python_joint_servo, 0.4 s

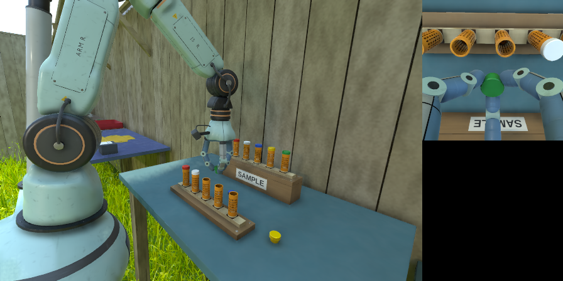R joints 17 4 126 4 44 -80, 333 -104 131, 0 0 -100, 49 87 0, 20, tips 0 -19 146, 16 9 146, -16 9 146. Torso joints 280. Base. Camera -57 -517 346, 64 74 -22, 76 -65 2
arm.servo_j([0.303, 0.062, 2.194, 0.063, 0.761, -1.402])
arm.gripper.move(0.020)
arm.move_thumb(0.000, -0.019, 0.146)
arm.move_index(0.016, 0.009, 0.146)
arm.move_middle(-0.016, 0.009, 0.146)
torso.move(0.280)
base.move(0.000, 0.000, 0.000)

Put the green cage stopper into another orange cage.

arm.servo_j([0.546, 0.100, 2.184, 0.090, 0.751, -1.663])
arm.gripper.move(0.006)
arm.move_thumb(0.000, -0.002, 0.138)
arm.move_index(-0.004, -0.002, 0.134)
arm.move_middle(0.005, -0.005, 0.133)
